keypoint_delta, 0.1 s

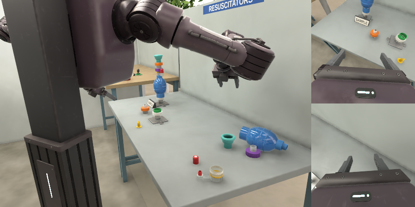R 342 239 1068, 35 76 55, 84 0 -54, 66. L -291 312 1253, 58 64 50, 66 0 -75, 110. Base. Camera 1172, -2 28 96, 100 6 0

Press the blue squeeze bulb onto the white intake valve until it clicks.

R497483486512514484498514465 L500500500 B500500500
